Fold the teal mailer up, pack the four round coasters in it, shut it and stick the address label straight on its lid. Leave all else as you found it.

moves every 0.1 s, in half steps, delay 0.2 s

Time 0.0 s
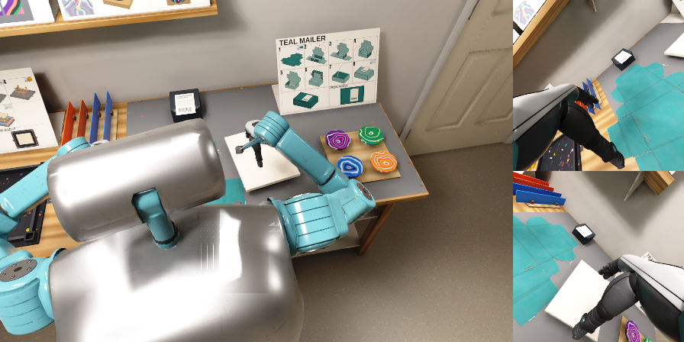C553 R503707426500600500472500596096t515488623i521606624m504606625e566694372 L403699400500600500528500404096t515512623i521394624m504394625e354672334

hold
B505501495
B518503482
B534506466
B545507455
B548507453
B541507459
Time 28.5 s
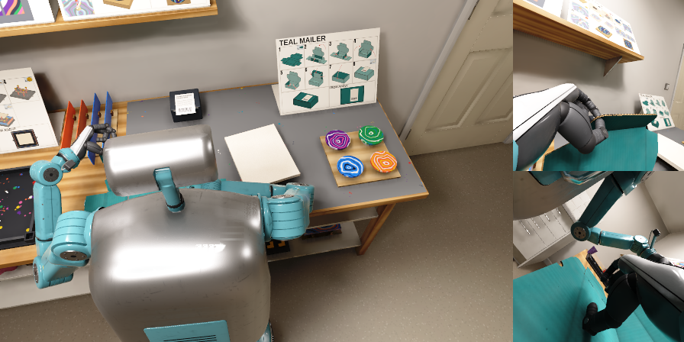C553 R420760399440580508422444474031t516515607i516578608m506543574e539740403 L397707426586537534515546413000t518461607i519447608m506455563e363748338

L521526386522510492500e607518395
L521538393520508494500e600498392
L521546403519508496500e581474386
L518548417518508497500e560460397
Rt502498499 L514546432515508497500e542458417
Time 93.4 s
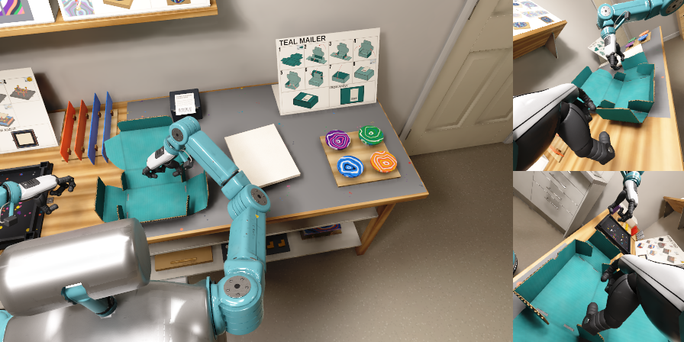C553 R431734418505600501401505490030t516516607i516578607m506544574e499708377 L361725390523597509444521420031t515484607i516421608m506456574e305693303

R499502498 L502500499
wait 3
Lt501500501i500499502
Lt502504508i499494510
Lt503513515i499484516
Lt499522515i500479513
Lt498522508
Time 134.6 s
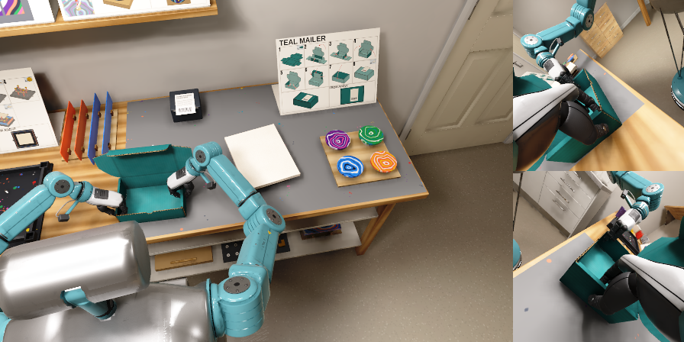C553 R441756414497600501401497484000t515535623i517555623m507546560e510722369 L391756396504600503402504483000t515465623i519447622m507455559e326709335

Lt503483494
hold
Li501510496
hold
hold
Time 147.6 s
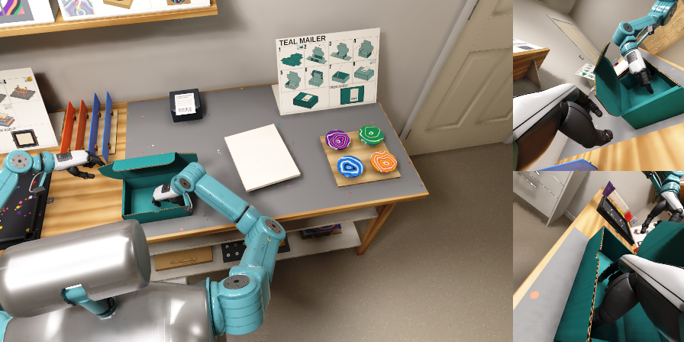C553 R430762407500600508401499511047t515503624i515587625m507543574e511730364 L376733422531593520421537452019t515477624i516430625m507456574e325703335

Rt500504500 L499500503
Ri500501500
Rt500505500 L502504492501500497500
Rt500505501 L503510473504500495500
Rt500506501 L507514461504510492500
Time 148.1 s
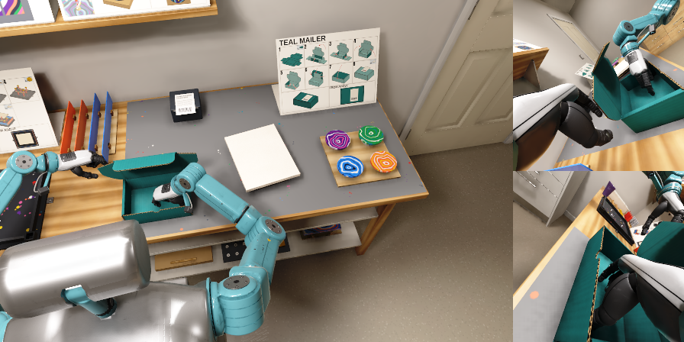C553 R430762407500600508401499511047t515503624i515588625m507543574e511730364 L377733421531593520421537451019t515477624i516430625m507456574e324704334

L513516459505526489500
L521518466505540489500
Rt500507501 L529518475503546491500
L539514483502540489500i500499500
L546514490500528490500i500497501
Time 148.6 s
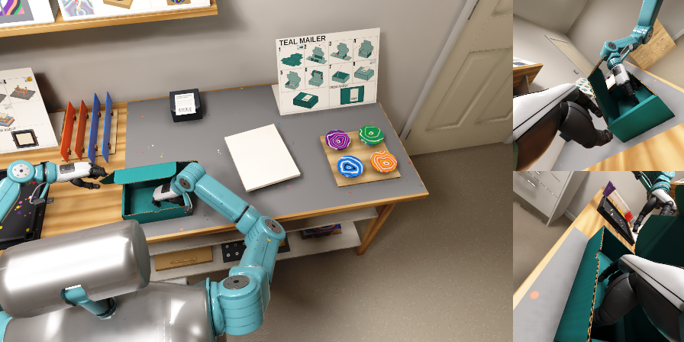C553 R430762407500600508401499511047t515503624i516588625m507543574e511730364 L380736412543589516415546473017t515477624i515433625m507457574e325710333

R504526502t501509500 L555514496500516490500i500492502
L560512502500508490500i499487503
Rt501510500 L563514510499506491500i498479504e527512518
Rt501510500i499503500 L561512521500504493500i498475505
Ri500504500 L541502525501500494500i499480502
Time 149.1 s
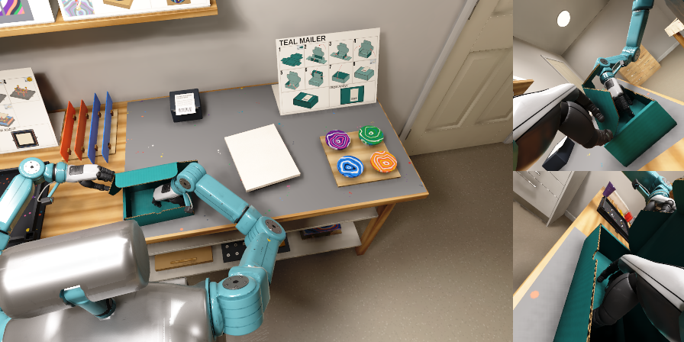C553 R430762407500600508401499511046t515504624i514586625m507543574e511730364 L392737412554583511418555484015t515476624i516436625m507457573e331713337

Rt501510501i501505501 L531502513501502497500i499484501
Ri502505501 Lm499499502
Rt502511501i503505501 Li499492500
Rt502511500 Li499496500
Rt502508500i503499500 Li499497500m498498502
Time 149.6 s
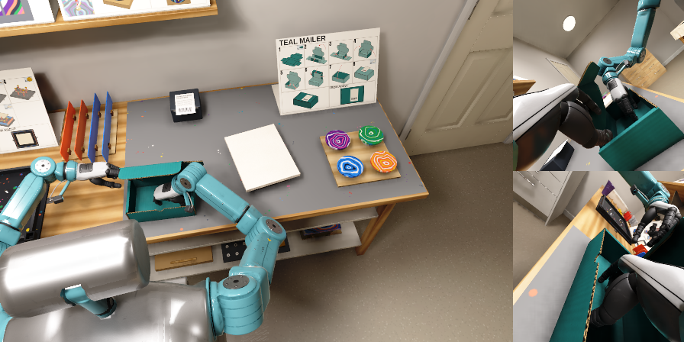C553 R430762408500600508401499512046t514504624i513587626m507543574e511730364 L395737415557581512420558484021t515477624i516423626m507458572e335714340

Rt502514500i503490500m500500497 Li499499500m498498503
Rt502522499i503481499 L513502498i498500500
Rt502522499i503483499m500500497 L505502487i498502500m499497503
Rt502515500i502492500m500500497 L492502474i499503500m499497503
Rt502507500i501500500m500500497 L478502457499498506500i500505499m500499501
Rt502503500i500504500m500500497 L480500443497494509500i501505499m501500500
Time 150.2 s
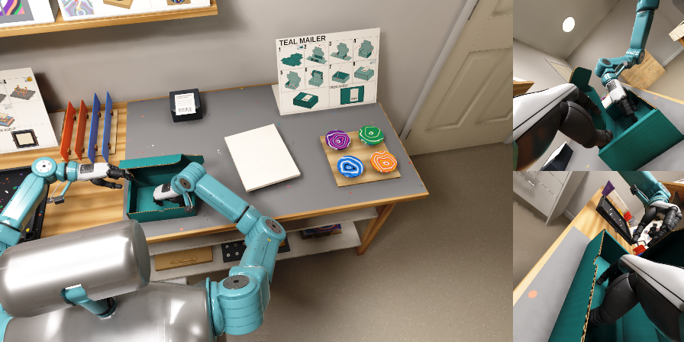C553 R430762407500600508401499512034t513511624i515576625m507544570e511730364 L395737411556582511419557485022t515477624i514424626m506456575e332715338

Rt502501500i500506500m500500497 L496498442494484523500i501504499
Rt502500500i500508500m500500497 L512496450491478533500
Rt502499501i500509501m500500499 L513496469493484525500e468460481
Ri500509501m500500502 Li500501500
Rt502498501i500509501m500500503
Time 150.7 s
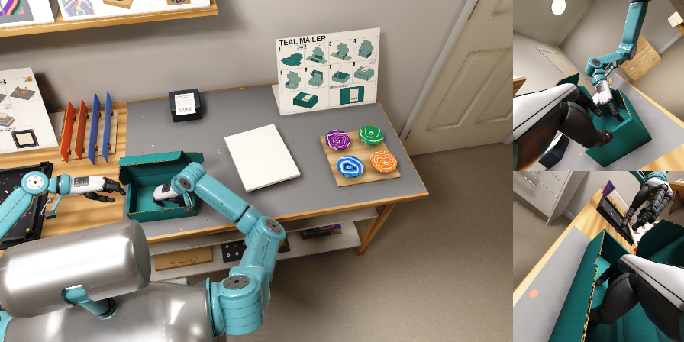C553 R430762407500600508401499512035t513510624i515577625m507544566e511730364 L394737398538591513413540472019t515477624i515429625m507456575e320709327

Rt502498500m500500503
Rt502498500i500508500m500500503
hold
Rm500500502
Rt502498500 L499502506500498500500
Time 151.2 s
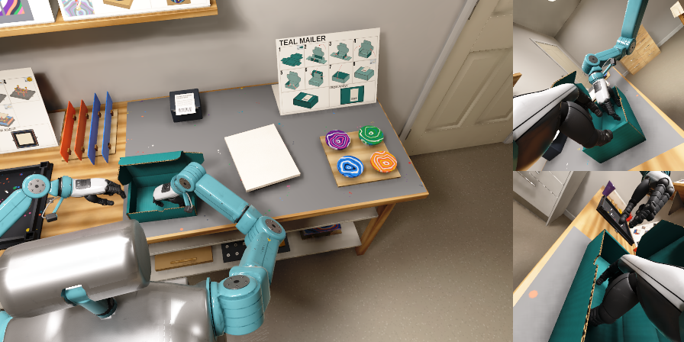C553 R430762407500600508401499511037t513509624i515580625m507543570e511730364 L394737398538592513413540472019t515477624i515430625m507456575e319709327

Rm500500501
L499502503500500500500
Rm500500501 L499502503
hold
Ri500506500
R505510497t503515499i501489499 Lt500507500i500493500
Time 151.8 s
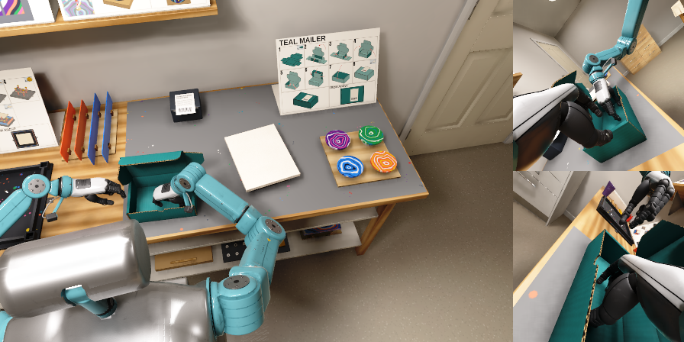C553 R430762407500600508401499511039t513508624i515582625m507543572e511730364 L394737399538592513413540472019t515477624i515430625m507456575e319709327

R507480495t503529496i502476496m500500498 Lt500512500i500488500
R508444497t505540490i505462490m500500497 Lt500517500i500483500
R511410498t504535488i505467488m500500497 Li500488500
R525408497t503524491i503478491m500500497
R536432499t498482507i497518507m500500502
R526470502m499501504
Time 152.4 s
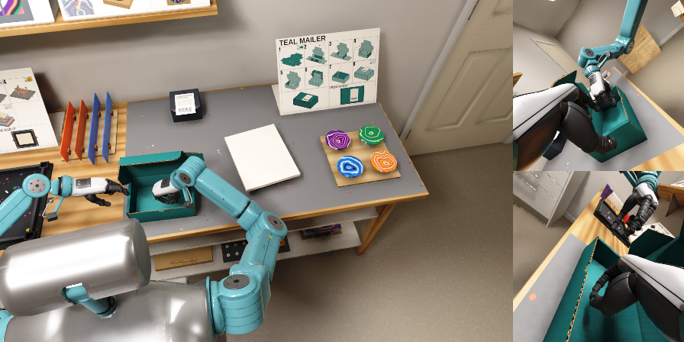C553 R433747406500600508401499511000t516542618i517551619m507543569e513725367 L394737399538592513413540472045t515494624i515412625m507456575e319709327

hold
R500502500t500492501m500500502
Rm500500502
R500500500i500501500
Rm500500501 L500500500
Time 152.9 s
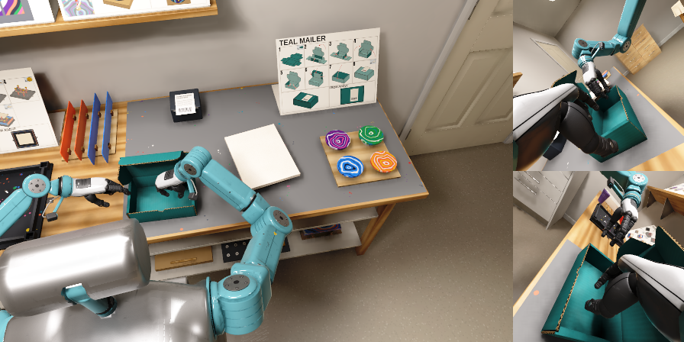C553 R436743406500600507401499511017t515524624i515569625m506544573e515723367 L394737399538592513413540471046t515495624i515412625m507456575e319709327

R511490502502500499500
R527476503503498498500 L500500500499498498500
R556470507 L522504504498488511500
R587474513 L555506509497474531500
R608480515 L580506513498464543500
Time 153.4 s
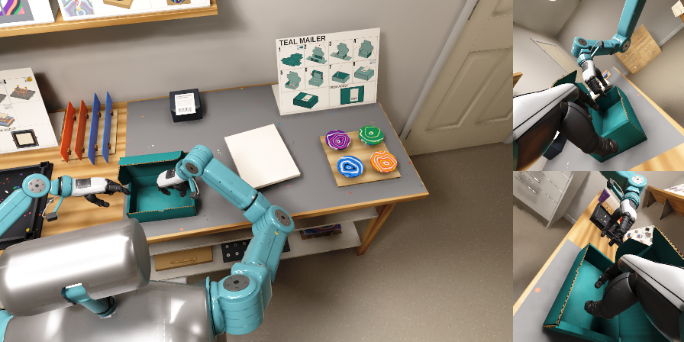C553 R442739407501600509401500511018t515524624i515570625m506544574e519721367 L395737399535593514413538468046t515495624i515412625m507456575e319708327

R611482516 L583504515499460544500
R598488537498502518500 L577512517498460543500
R585498567495504542500 L570522520498462540500
R576504589495506552500 L545544520499474527500
R560502597497508548500 L514566517502488513500
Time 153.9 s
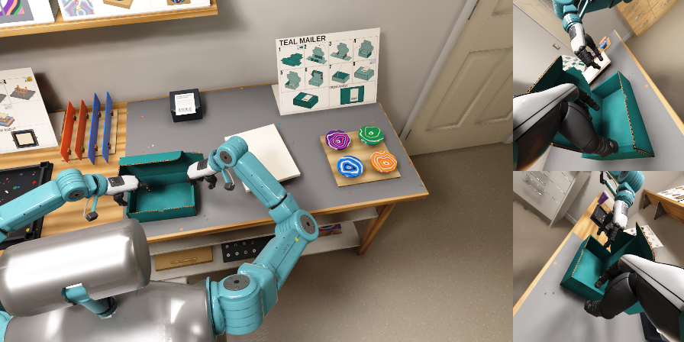C553 R466735414492599508401491511018t515524624i515570625m506544574e535719360 L412740403497599516419507442046t515495624i515412625m507456575e335698346

R528494597498510533500 L492582513
R498486592500510514500 L491582511
R474486564501508502500 L494566509
R455492526 L498544504
R445498501 L500530500
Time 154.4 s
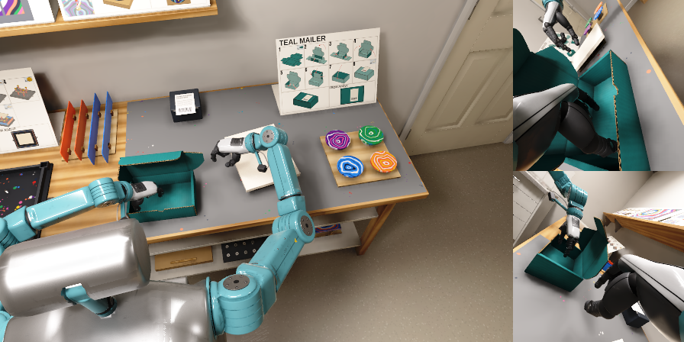C553 R474733438462592507410461519018t515524624i515570625m506544574e526716367 L414758407486598516424500435046t515495624i515412625m507456575e340707347

R444500493502502499500 L499528498
R461500493 L500520500
R483502497 L497520499
hold
Lt501498501
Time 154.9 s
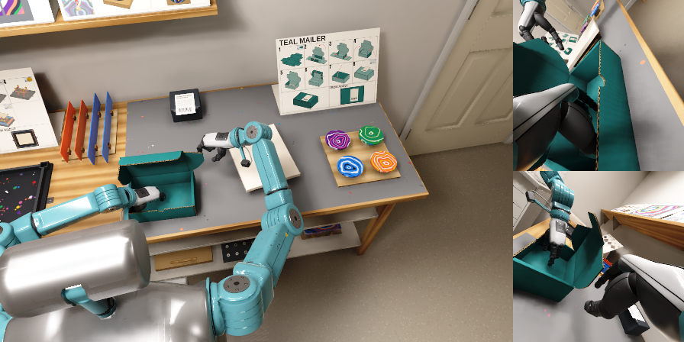C553 R462732438463593508410462520018t515524624i515570625m506544574e522717368 L414762407487598517424501435046t514496624i515413625m507456575e341709346

Li501498501
Li501497501
hold
R501502504 Lt502499500i501497500
R499502506 Lt501494500i501504500m500500499
Lt501487500i501512499m500500497
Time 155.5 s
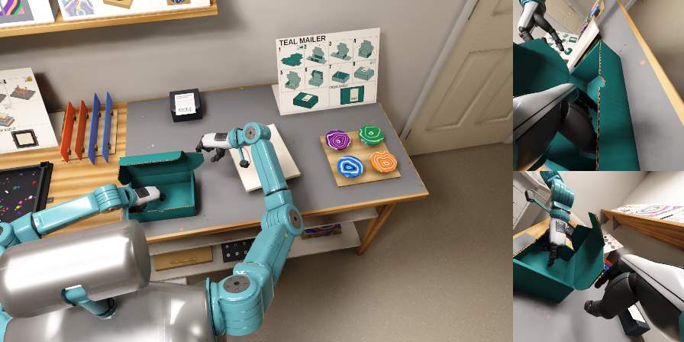C553 R462733438463593508410462520018t515524624i515570625m506544574e522717368 L414762407487598517424501435046t514496625i515414626m507456575e341709346

Lt502480499i502519498
Lt502482499i502515499m500500497
Lt502488500i501506500m500500497
R501502497 L496522498t502498500i500495501m500500497
R504506478501500504500 L496524498t502502501i500493501m500500497
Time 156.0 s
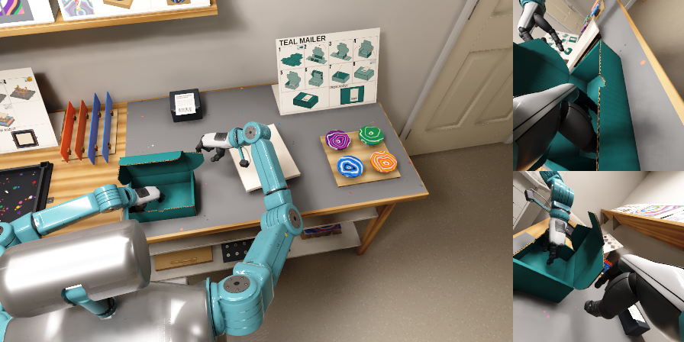C553 R462733438463593508410462520018t515524624i515570625m506544574e522717368 L414762407487598517424501435031t513486624i515425625m507456571e341709346

R506512459503498508500 L496526498t502504501i500492501m500500497
R504518449513488508500 Lt502505501i500491501
R495520447520480508500 L494528499m499500500
R485520454523474509500 L494528499t502506500i500491500m500500502
R475516464521476510500 Li500491500m500500503
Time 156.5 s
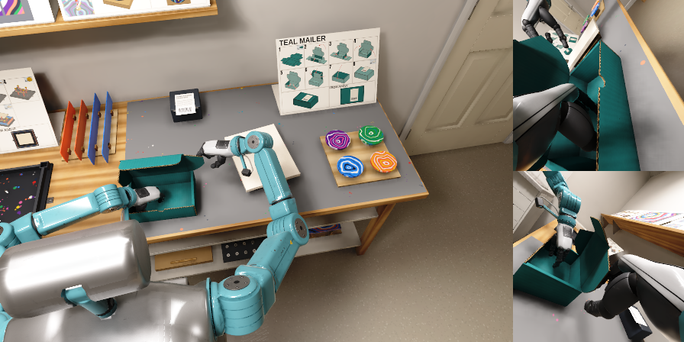C553 R462735428458590514411456510018t515524624i515569625m506544574e529725360 L415762407487598517424501436033t513487625i515423625m506456567e341709346

R462512470517484510500 Lm500500503
R454510476511492512500i500503500 Li500491500
R449506486506498513500i500505500 Lt503505500m500500502
R447504498501500512500i500505501
R448500509500498510500i500505501
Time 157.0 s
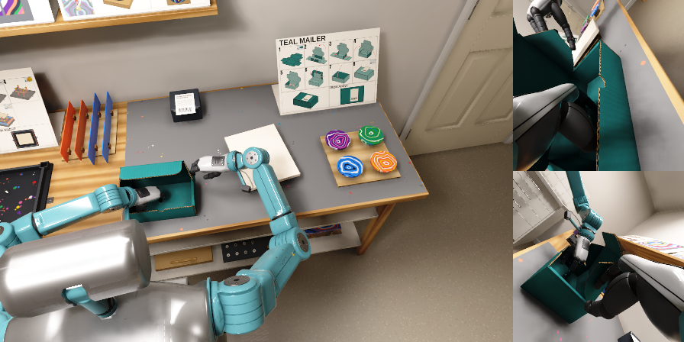C553 R455738421448583520415448494017t515524624i515567625m506544574e527732355 L415762407487598517424501436035t512488624i514419625m506456571e341709347

R455500516498498508500i500504501 Lm500500501
R473498514i500504501 Lt503506501
R496500501
R522502480e531504481
R545500467498502497500e552504466
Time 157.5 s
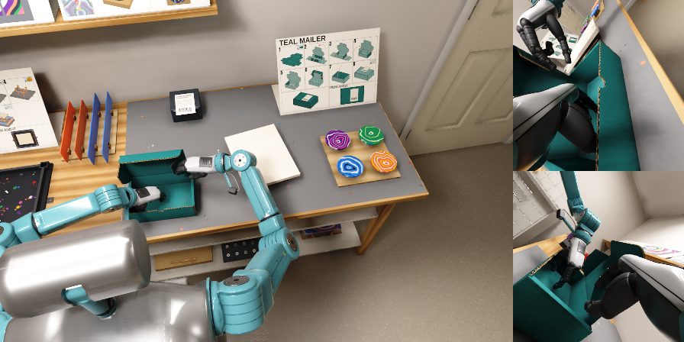C553 R445737422442579520418443493018t515524624i516571626m506544574e521734357 L415762407486598517423501436037t512488624i514417625m506456572e341709347

R568494465493504490500e565492467
R586486470487506485500
R599482475484510480500i500499499
R592484482484510480500i500498499
R553490492489504488500
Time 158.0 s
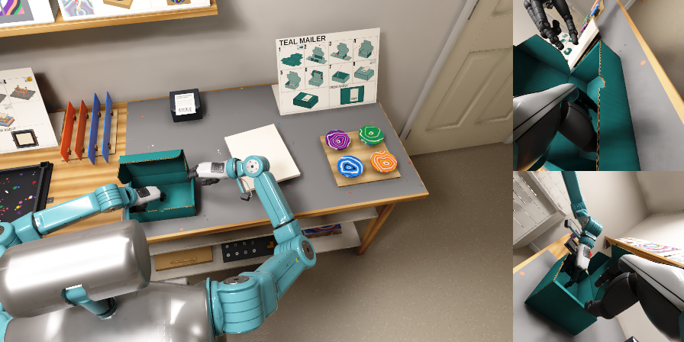C553 R464735413452586517413451502019t515524624i515572626m506544574e538730349 L415762407486598517424500436037t512488624i514417625m506456572e341709347

R517498500495500496500
Ri500499500
hold
R498500504499500498500t500498500i499502500 L492526498m500500501
R509498499494516495500t500492500i499508500 L493502497i501496500e492492498
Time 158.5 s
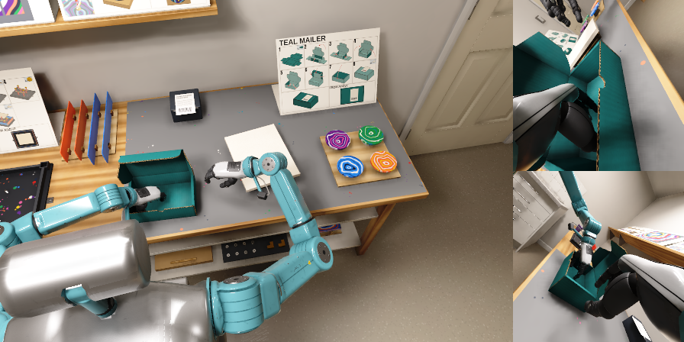C553 R472734412457589513411456506018t515524624i516570625m506544574e542727348 L415762407486598517424500436037t512488624i514417625m506456572e341709347

R523496494488536489500t500487500i500513500 L492466496t503508500i501494500
R533492487485548486500t500483500i500516500 L497424495t502507500i501495501m500500501
R535488483484550487500t500482500i500517500 L499394491
R536490485484550487500t500482500i500517500 L483396483
R535492488483552485500t500482499i500515499 L457408476
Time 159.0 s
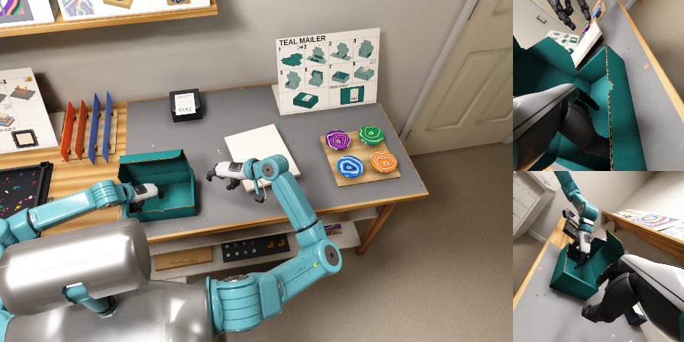C553 R478732410470594515413466537045t515506624i515588626m506544574e551722342 L414749406486598516424500435049t515496625i515410626m506456574e338702348

R533490487483552485500i500511498 L426432471499496498500e436458459
R534492486484552487500 L400456467498492497500e421468438
R535492488484552487500 L384474473497486495500
R535492488481552486500 L377480483497478495500
R535490491481550486500 L375484491494470495500
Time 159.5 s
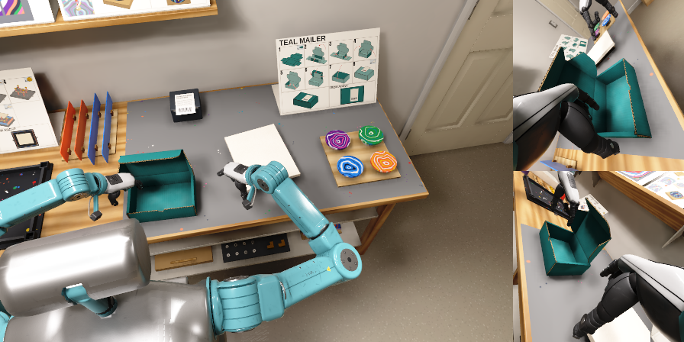C553 R487730407487598512434482573071t515488623i515604624m506544574e558714338 L397733399487598516426501432049t516497625i515410626m506456574e322692336

R535492491483550485500 L375484494493466493500
R526494492488536489500 L376484496494466492500
R511498495494516495500 L376484496494466492500
L376484496494466492500e470482436
L375484494495466493500e476482441
